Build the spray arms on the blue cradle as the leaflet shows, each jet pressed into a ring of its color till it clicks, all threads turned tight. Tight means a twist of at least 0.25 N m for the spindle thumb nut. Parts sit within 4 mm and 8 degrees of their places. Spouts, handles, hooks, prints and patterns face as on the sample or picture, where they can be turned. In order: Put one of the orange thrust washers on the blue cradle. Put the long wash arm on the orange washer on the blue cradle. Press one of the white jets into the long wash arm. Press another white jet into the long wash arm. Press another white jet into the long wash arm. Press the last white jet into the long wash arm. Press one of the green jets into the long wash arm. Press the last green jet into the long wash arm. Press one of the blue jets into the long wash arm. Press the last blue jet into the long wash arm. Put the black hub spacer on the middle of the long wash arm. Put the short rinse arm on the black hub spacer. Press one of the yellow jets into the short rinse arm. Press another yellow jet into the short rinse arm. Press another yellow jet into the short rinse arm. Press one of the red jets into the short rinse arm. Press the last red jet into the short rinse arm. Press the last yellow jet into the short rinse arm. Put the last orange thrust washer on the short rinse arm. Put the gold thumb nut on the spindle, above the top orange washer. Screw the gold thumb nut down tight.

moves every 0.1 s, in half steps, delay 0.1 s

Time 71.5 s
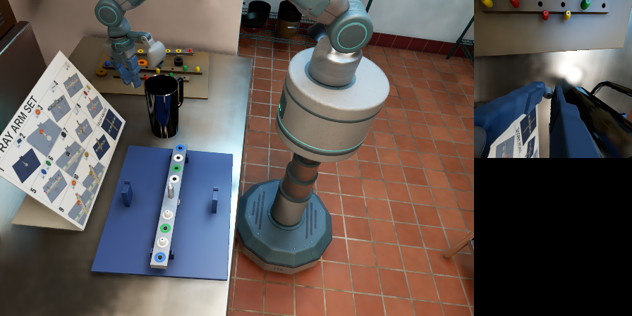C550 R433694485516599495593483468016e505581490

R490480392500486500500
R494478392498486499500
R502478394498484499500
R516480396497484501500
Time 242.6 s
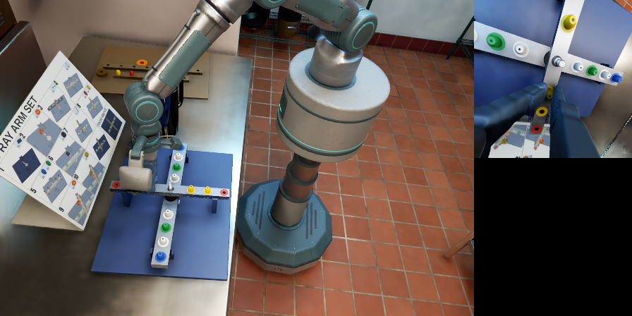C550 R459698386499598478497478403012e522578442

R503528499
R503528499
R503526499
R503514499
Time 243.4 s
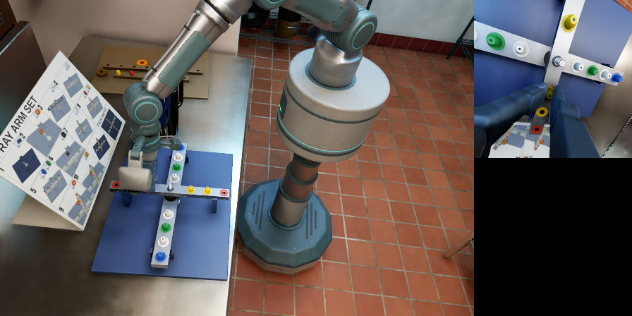C550 R458699386500598478496478402012e522578442

hold
hold
R504494502500498500510
hold
R502494501500500500500
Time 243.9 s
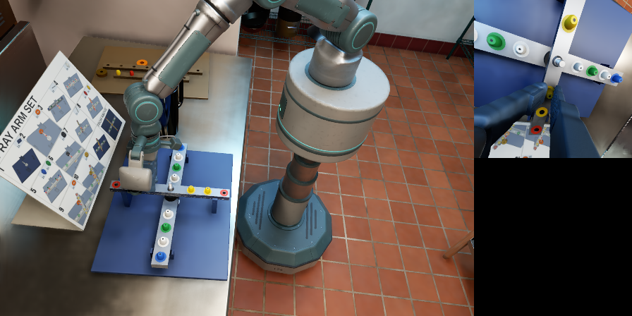C550 R459698386500598478497478402012e522578442

R503496504
hold
hold
R504488502
R504468502
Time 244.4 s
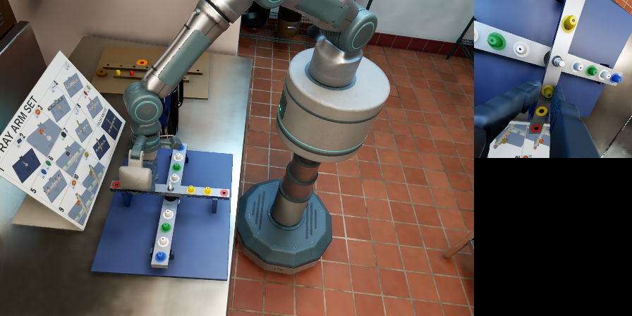C550 R459698386500598478497478402022e522577443

R495448513
R482434536
R469440563
R458458584502498501500
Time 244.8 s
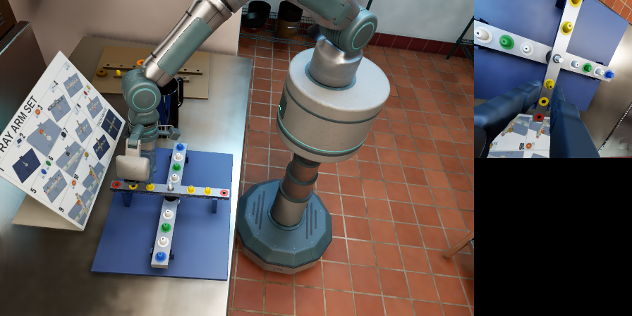C550 R457689389499598478497478402022e524572446

R452480595
R449492597
R450498600503500499500
R451500601
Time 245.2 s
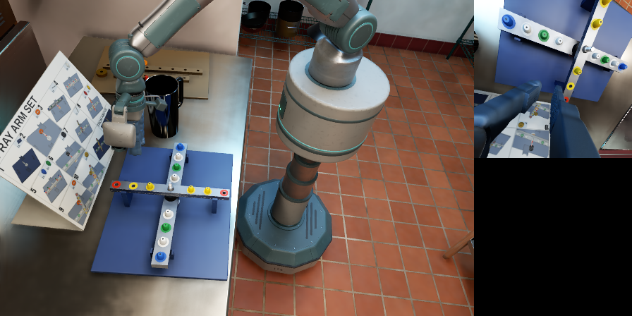C550 R447684407499598479498479402022e520570456

R456500601
R461500604502498501500
R466500608
R470500608
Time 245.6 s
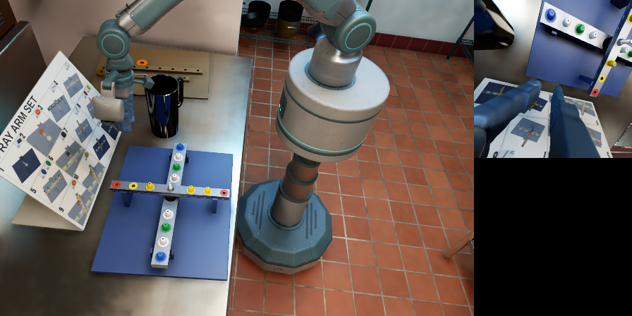C550 R436684429500598480499480402022e515572466

R476502609502500501500
R484502611
R491500612503498499500
R495500612
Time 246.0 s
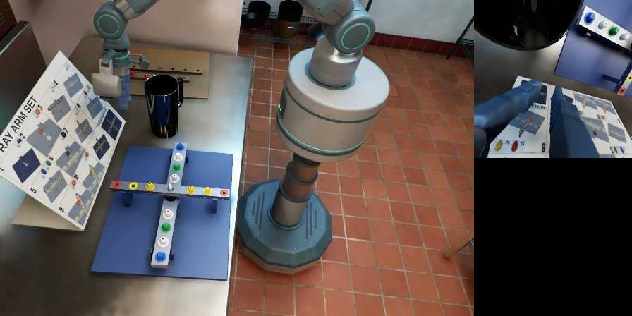C550 R431685449500598480499480402022e511572478

R500502612
R503502614502500501500
R506498613
R509500612504498502500
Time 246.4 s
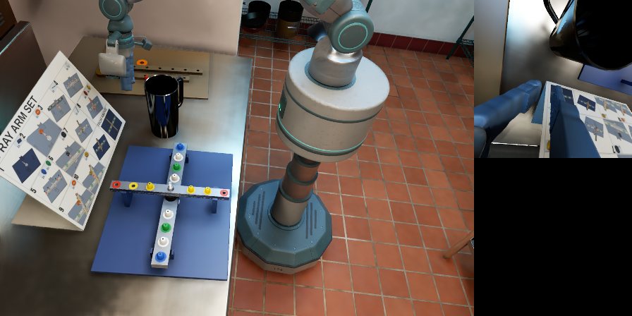C550 R429686475500598481500481402022e511572490

R512502614
R513502612503500499500
R514508610503500499500
R513520607
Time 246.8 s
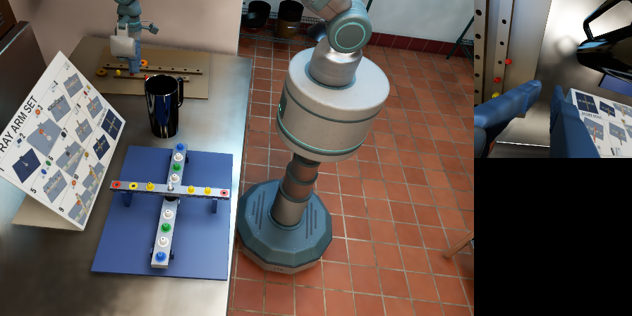C550 R431687499500598482501482402022e511571501

R514540597503498499500
R511558580
R509568554
R505566530
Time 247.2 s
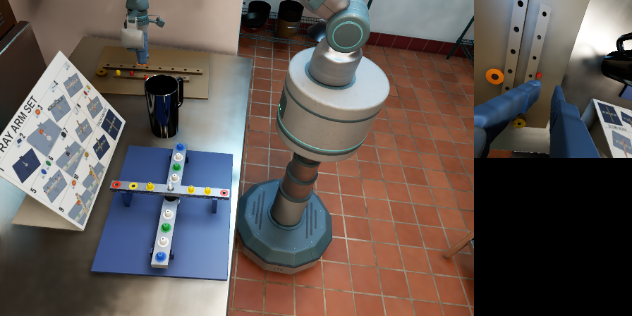C550 R433695519501599483502483401022e509577512

R504554511502500501500
R502536501
R504520497
hold
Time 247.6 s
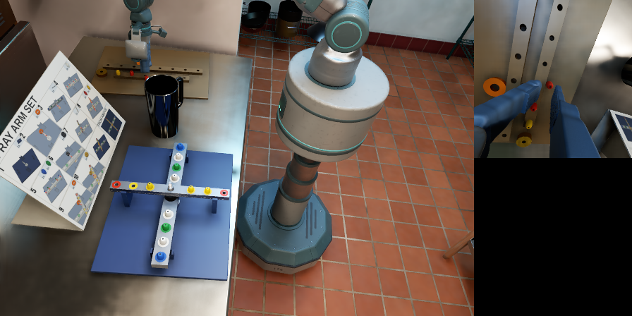C550 R434707524501599484502484401022e506584515

hold
R501496498
hold
hold
hold
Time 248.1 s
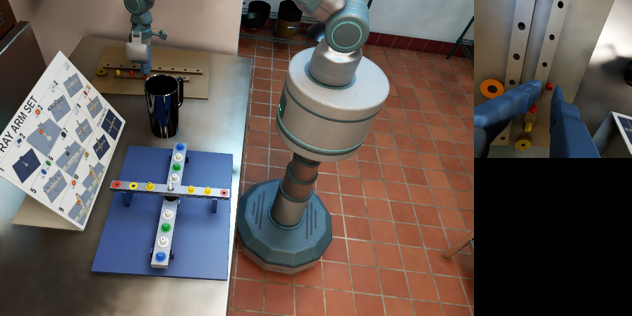C550 R434708523500599484502484401022e506585515

hold
hold
hold
hold
R502496496
hold
hold
R503498499
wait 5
R504514493
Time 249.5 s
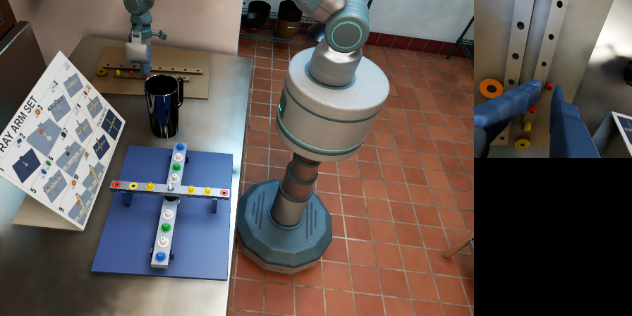C550 R434708523501599484502484401022e506585515

R504532488502500501500
R502536492
R503528499
R503514504
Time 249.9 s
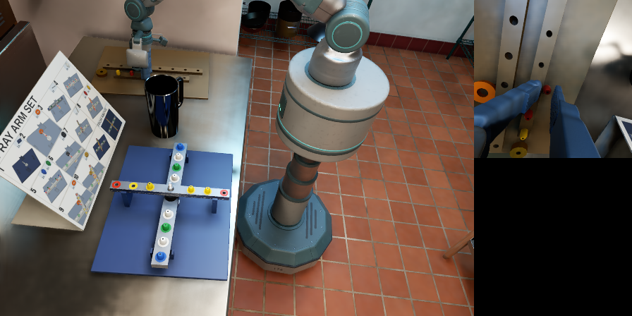C550 R434714522500599485502485401022e504588514

hold
hold
R503496499500500500488
hold
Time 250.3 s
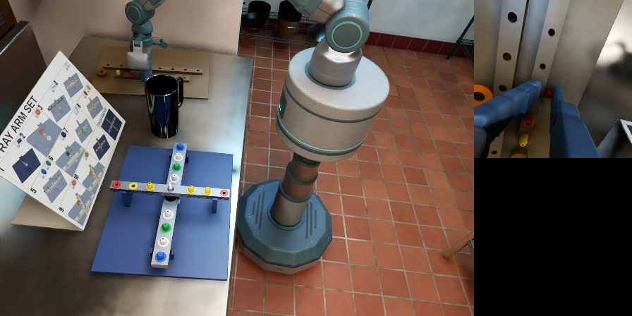C550 R434716522500599485502485401022e504589515

hold
hold
R501498498499500502496
hold
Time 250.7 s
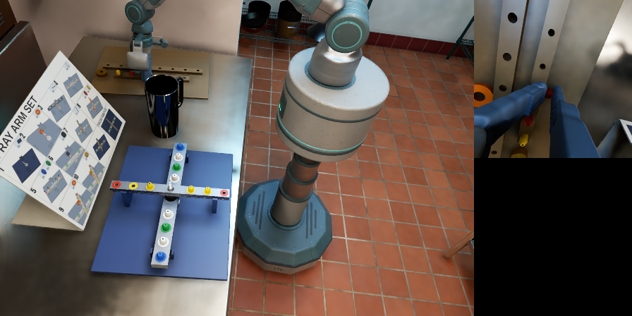C550 R434716522500599485502485401013e504589515

R503498499500500500500
hold
hold
R503478499
R501456494
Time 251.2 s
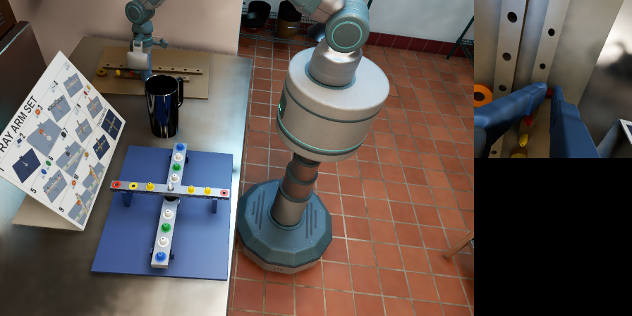C550 R434716522500599484502484401013e504589515

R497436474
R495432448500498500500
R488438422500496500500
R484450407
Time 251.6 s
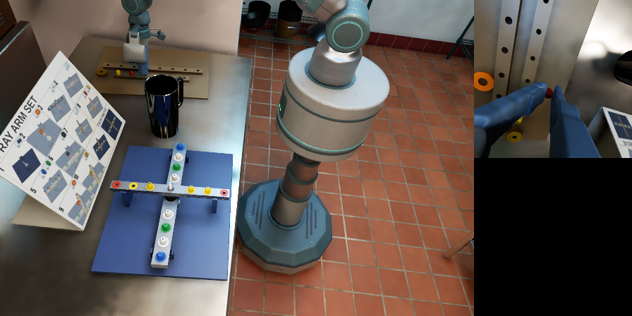C550 R433703515500599484503484401013e507582511

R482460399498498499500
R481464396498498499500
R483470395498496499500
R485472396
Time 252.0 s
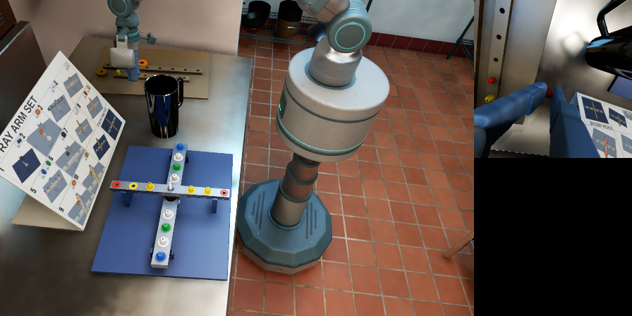C550 R428695494501599484504484401013e507578500

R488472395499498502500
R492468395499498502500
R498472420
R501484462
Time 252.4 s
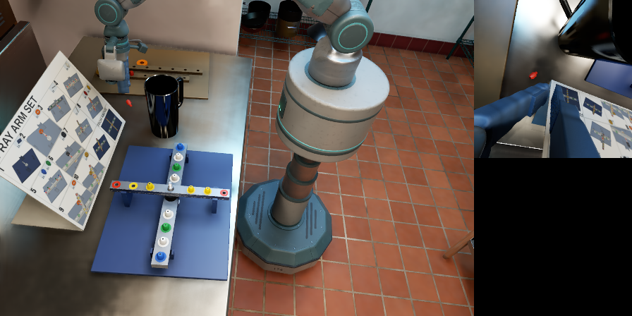C550 R426689472501599484506484401008e507577488

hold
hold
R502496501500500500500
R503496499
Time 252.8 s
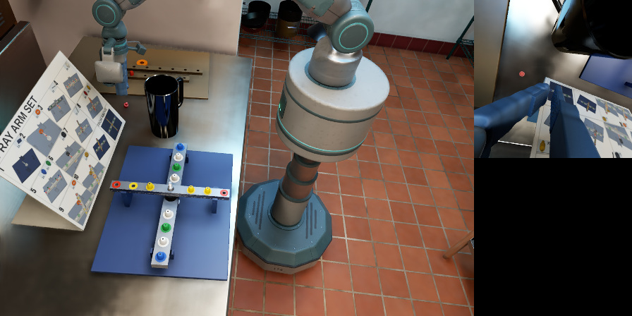C550 R426689469501599484506484401008e508577485

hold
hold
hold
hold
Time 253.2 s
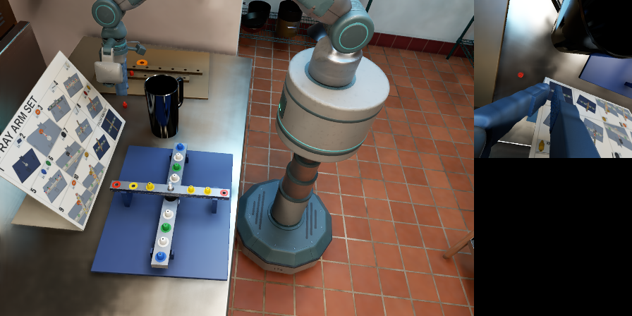C550 R426689469501599484506484401008e508577485

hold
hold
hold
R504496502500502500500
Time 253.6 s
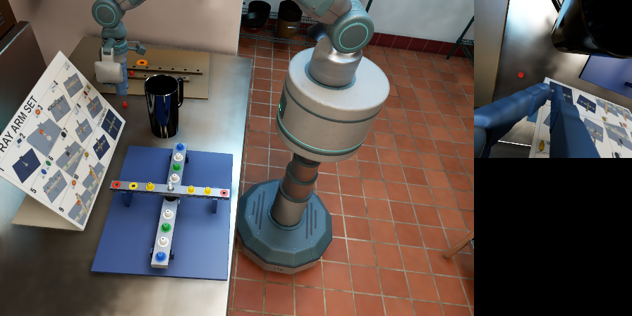C550 R426689469501599484506484401008e508577485

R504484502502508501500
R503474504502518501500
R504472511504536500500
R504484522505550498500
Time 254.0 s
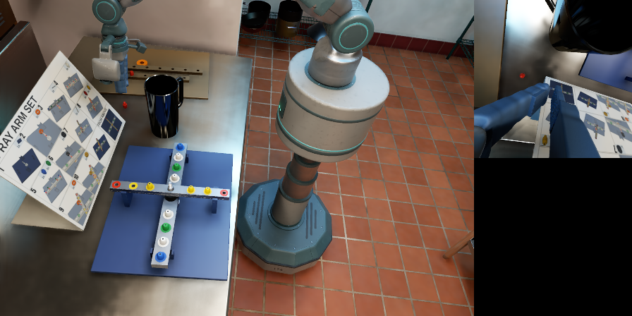C550 R426686469499599485497485401008e509575485

R503508538505560498500
R503530547505564498500
R503528538505564498500
R503514521504564500500
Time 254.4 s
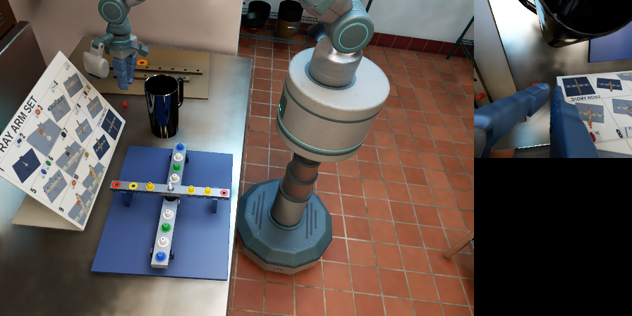C550 R426689477496599491455490412008e510573487

R501504512503564499500
R502502510503566499500
R501504512503566499500
R500504509501566498500
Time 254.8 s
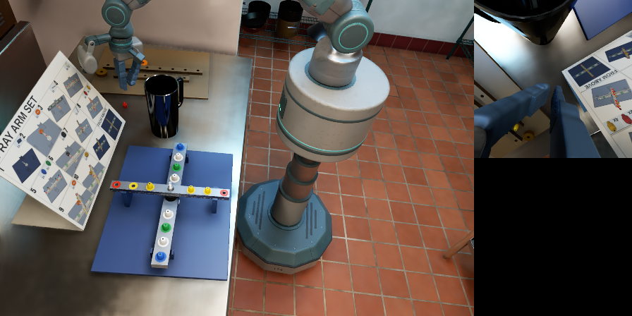C550 R426690479494600495422492437008e510573487

R500504509501566498500
R498506508501566498500
R494514508502562496500
R486528511500556496512
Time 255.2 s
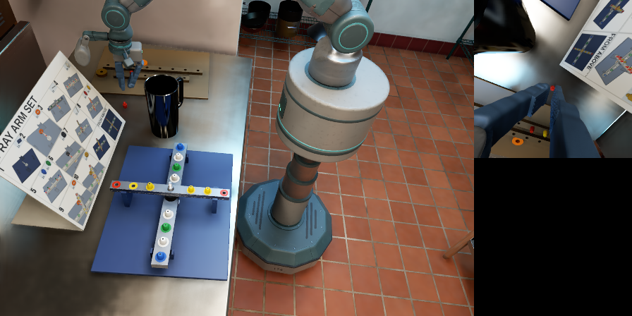C550 R425692481494600499401494487008e509574487

R470550510500548496500
R462564508499538493500
R467566503499528493500
R481556502499518497500
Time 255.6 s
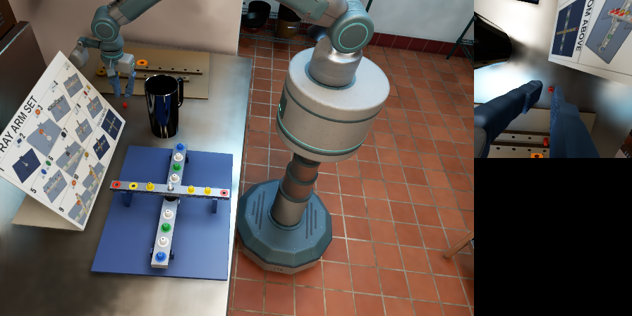C550 R418704483499600500402499519020e502588487

R493538501500510500500
R500522500
R502510501
hold
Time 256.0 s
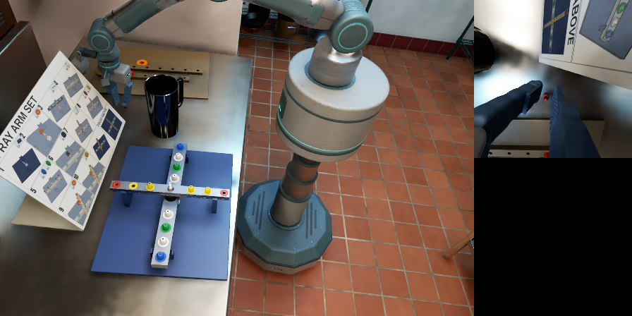C550 R416712483500600500403500526020e498598487

hold
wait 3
R504496504
hold
hold
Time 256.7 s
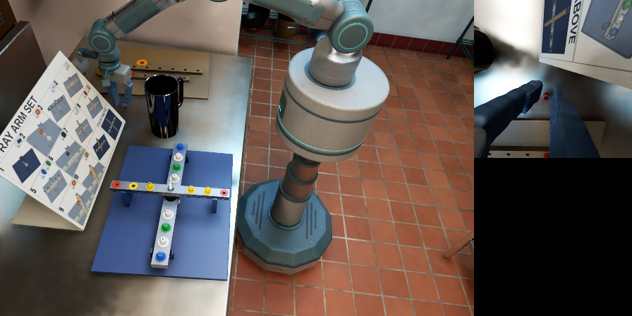C550 R416712483500600500403500526020e498598487

hold
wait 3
R511508496
R519518494
R522520496
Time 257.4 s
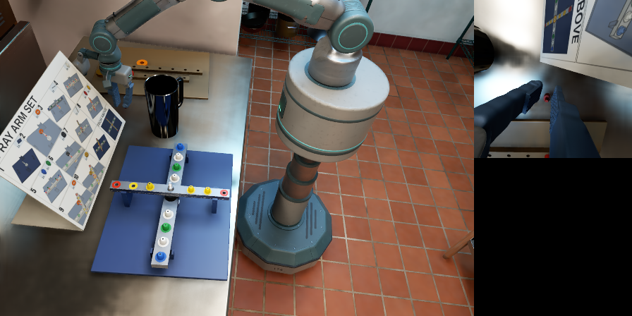C550 R417713483500600500403500526020e498598487

R519512503
R514504512
R509500518
R506496519
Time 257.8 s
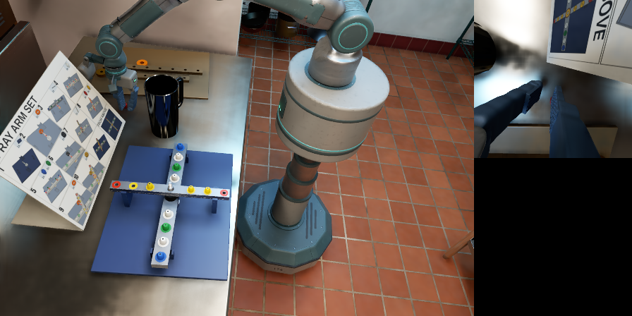C550 R420716483500600500403500526020e499597487

R507496517
R502486514
R494478513
R486478511
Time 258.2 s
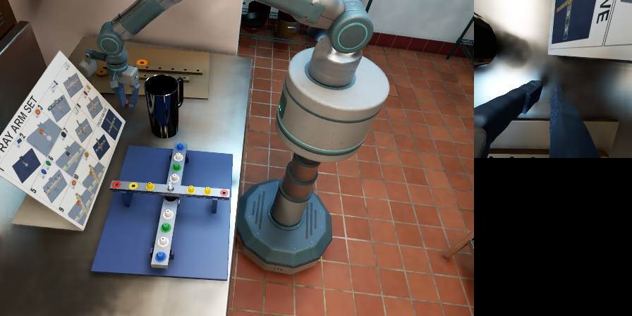C550 R420715486500600500403500526020e499596489

R486488511
R492494507
hold
hold
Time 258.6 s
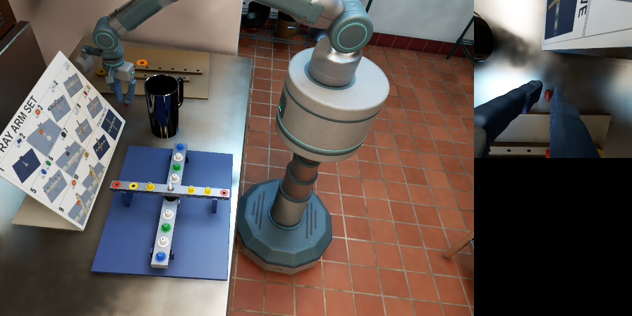C550 R418713488500600500403500526020e498597490

hold
hold
R502492501500496504500
R502486501501492507500
R501484503503486513500
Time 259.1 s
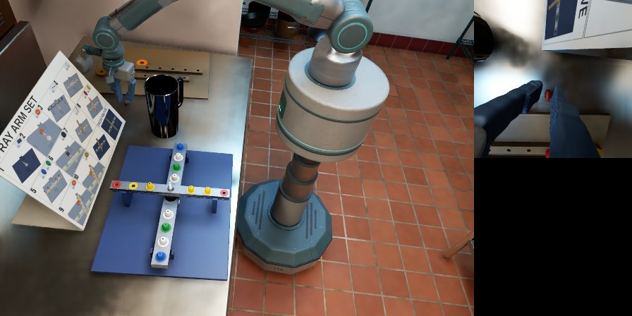C550 R418713488499600500403499525020e499596490

R503490504503480517500
R504494504504478520500
R505498507504478520500
R504502504501482516500
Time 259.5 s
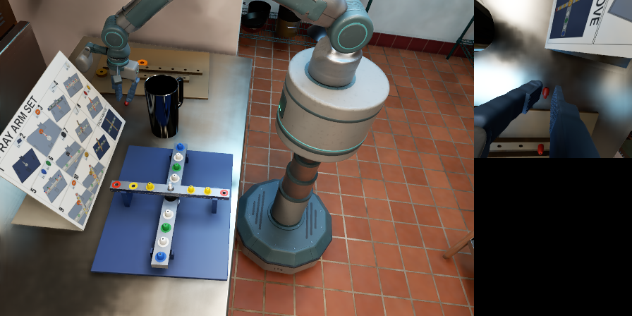C550 R418711489488599501401488512020e502588490

R503508504501486512500
R502514501
R502516501499498502500
R502510501
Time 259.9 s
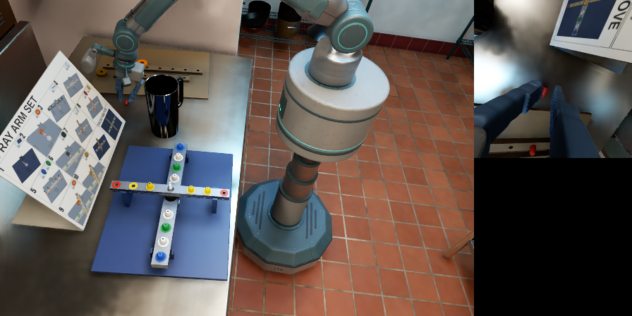C550 R418713489479598501402479501020e503586490

hold
hold
hold
hold
hold
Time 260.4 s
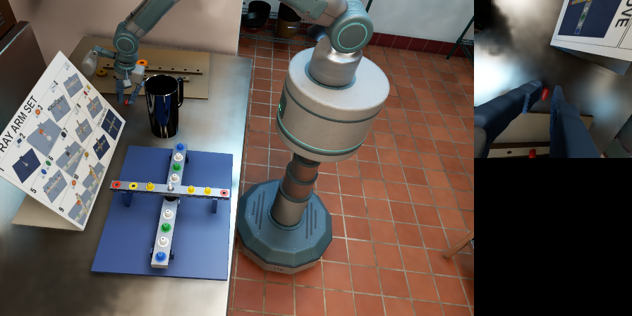C550 R418715489479598500402479502020e502587490

hold
R500512500
R500526500502502501500
R503530499
R503522499499502502497
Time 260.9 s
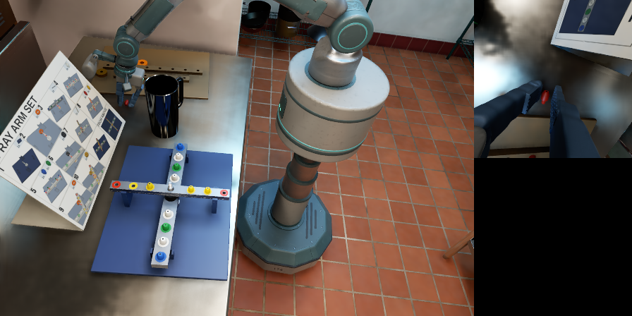C550 R417718489479598501402479502020e501589490

R504512500500500504500
R504504502501500507500
R502500501499500506500
hold
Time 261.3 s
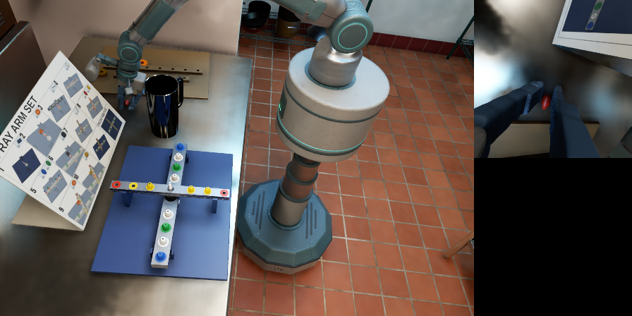C550 R418721489476597501403476503017e501591490

R502500501500500500500
hold
R502500501500500500493
hold
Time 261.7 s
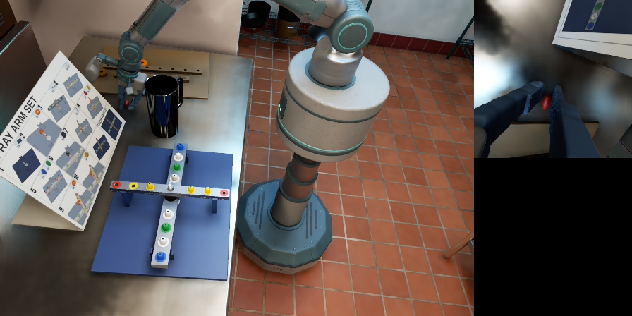C550 R418721489475597501403475503017e501590490

hold
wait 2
R502500501500500500497
R502500501500500500497
R502500501500500500497
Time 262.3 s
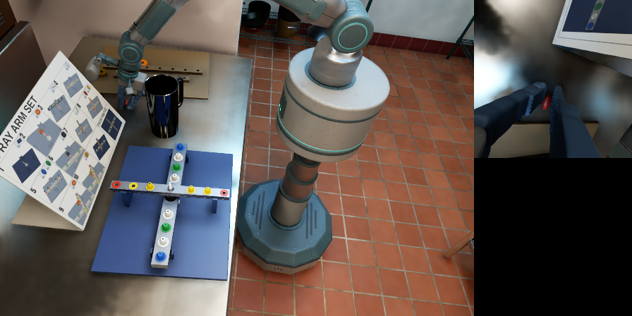C550 R418721489475597501403475503013e501590490

R502500501500500500497
R502490501500500500497
R502472501500500500497
R503442499498500499500
R506414496494500499500
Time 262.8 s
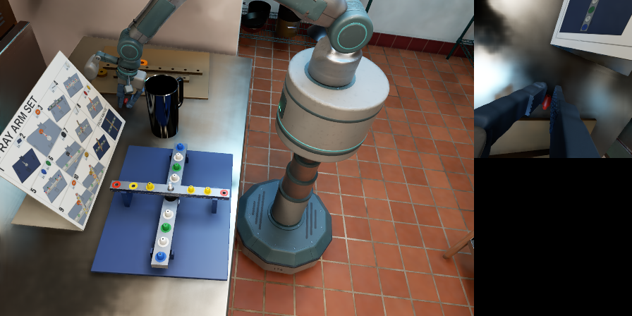C550 R417719489475597501403475503013e501589490

R505394494489498499500
R507388490486498497500
R508390484484498496500
R510390476481498497500
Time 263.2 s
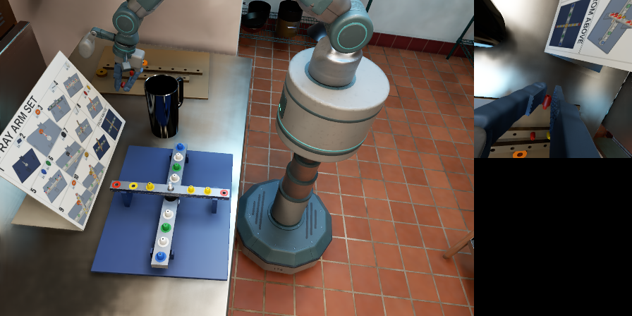C550 R419696487476597493403477504013e508576491

R515392465479498496500
R521396454479498496500
R524408438479498496500
R530424423479498496500
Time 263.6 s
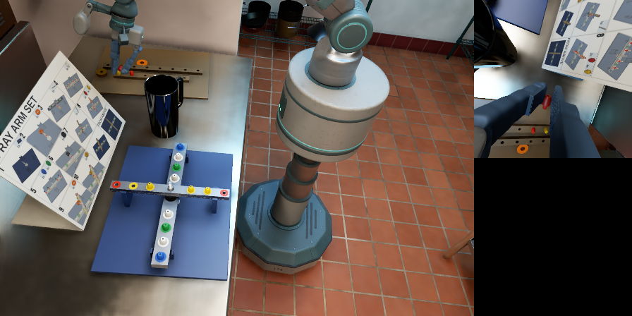C550 R422674479478595479402479506013e516564492

R537446409479498496500
R541466400481500497500
R545480397483500498500
R551486398483498498500
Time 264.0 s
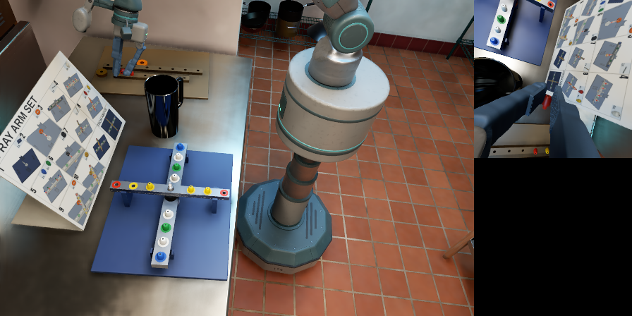C550 R428665462480592467402482507013e523557488

R559488404483496498500
R568488409483494498500
R578486416479490496500
R588486423473484495500
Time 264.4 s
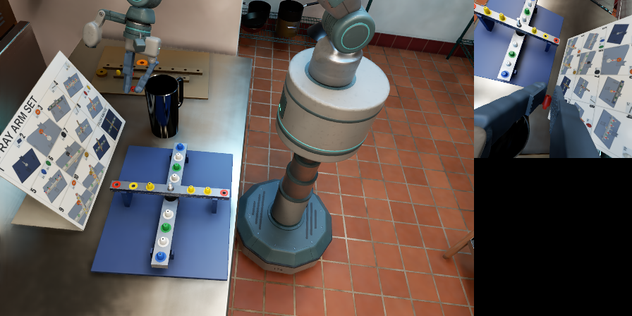C550 R442663439483588455401484506013e529551482

R594488433470482494500
R599488438468480493500
R599488438468482493500
R597490437472484493500
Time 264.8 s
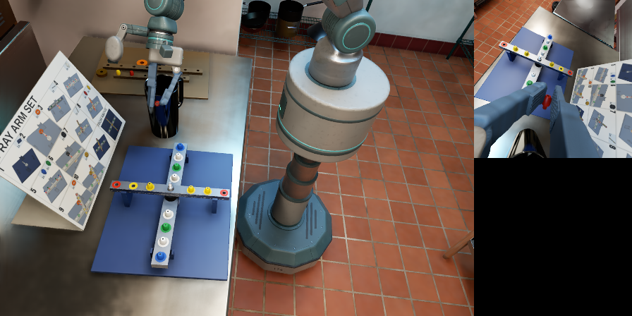C550 R461660424493577436401488497013e535547480

R596494434477486493500
R593496431479490494500
R591498427479492494500
R587500425479492494500
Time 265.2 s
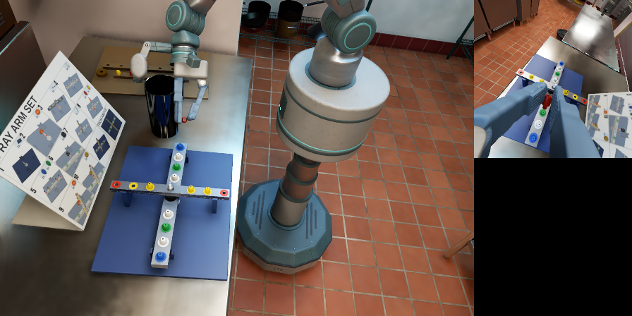C550 R481660409502565424401492491013e538545476

R583506423479492494500
R579516423477494493500
R560518443481494493500
R529512474
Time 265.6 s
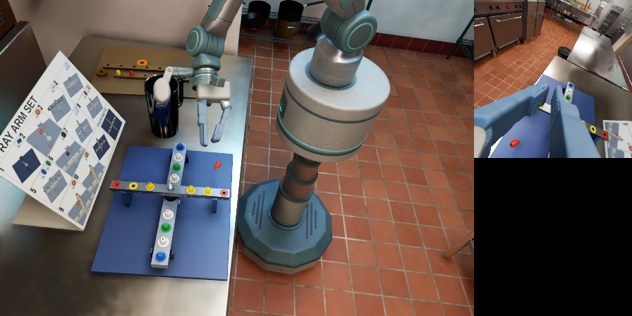C550 R497662393508553416401495487009e539547469

R508500497
R502496505498500499500
hold
hold
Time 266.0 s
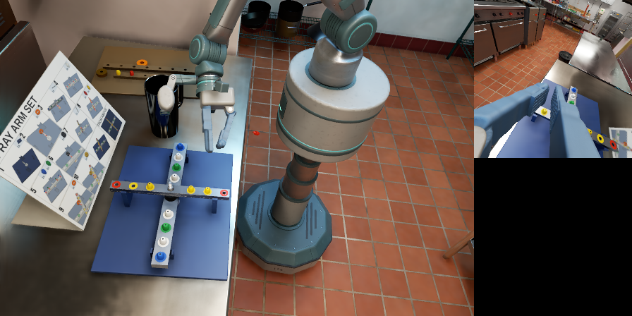C550 R499663391510551414401496486009e537549466

hold
hold
hold
hold
